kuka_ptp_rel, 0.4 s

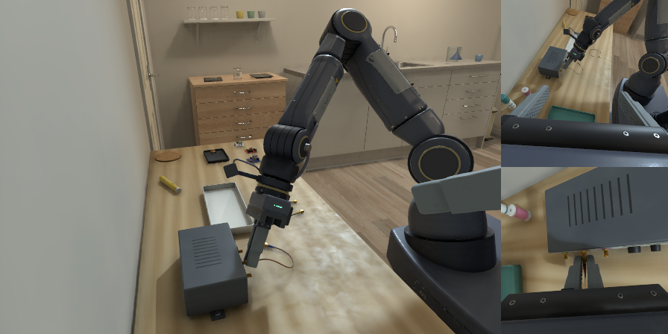R joints 48 29 50 120 126 -21 43, 473 -192 48, 44 33 -83, -4 -92 -39, 7. L joints -1 0 1 98 36 82 92, 376 111 332, 2 -83 -56, -99 -8 8, 110. Torso joints 447. Camera 605 258 431, -27 -88 -39, -95 30 -3

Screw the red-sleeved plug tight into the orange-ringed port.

R: PTP_REL {A1 25.96, A2 25.59, A3 21.98, A4 -3.65, A5 14.19, A6 -4.57, A7 -23.43}
R: GRIP(0.4)
L: PTP_REL {A1 0.00, A2 -0.05, A3 0.00, A4 0.06, A5 0.00, A6 -0.01, A7 -0.02}
